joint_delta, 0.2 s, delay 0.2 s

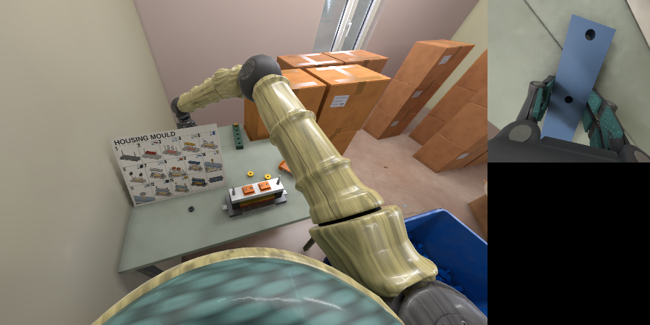R joints 109 -4 40 61 138 61 5, 903 107 23, -1 0 -100, -61 79 0, 56. Torso joints 574. Base. Head -13 46. Camera 129 -18 624, 68 -16 -72, -23 -97 0

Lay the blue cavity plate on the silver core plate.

R519503496517511500490491 B500500500
